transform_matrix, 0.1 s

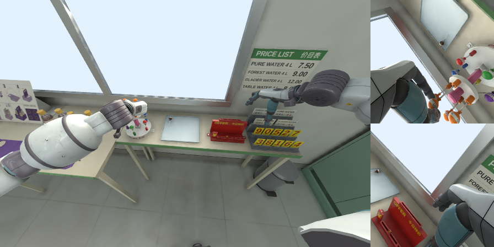R 569 -438 265, 10 2 -99, 98 15 10, 119, tips 21 -14 152, 30 130 154, 6 130 155. L 740 196 256, 81 52 -28, -40 84 37, 10, tips 22 -37 153, 23 -78 155, 9 -56 78. Base. Camera 174 -12 678, 67 -10 -74, -15 -99 0
right matrix: -0.147 0.984 0.100 0.569 0.989 0.146 0.015 -0.438 0.000 0.101 -0.995 0.265; gripper: 0.119; thumb: 0.021 -0.014 0.152; index: 0.030 0.130 0.154; middle: 0.006 0.130 0.155
left matrix: -0.427 -0.405 0.809 0.740 0.184 0.837 0.516 0.196 -0.885 0.369 -0.283 0.256; gripper: 0.010; thumb: 0.022 -0.037 0.153; index: 0.023 -0.078 0.155; middle: 0.009 -0.056 0.078
base: 0.000 0.000 0.000

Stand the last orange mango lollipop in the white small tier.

left matrix: -0.427 -0.404 0.809 0.739 0.184 0.837 0.516 0.196 -0.885 0.369 -0.283 0.245; gripper: 0.000; thumb: 0.023 -0.047 0.150; index: 0.025 -0.067 0.152
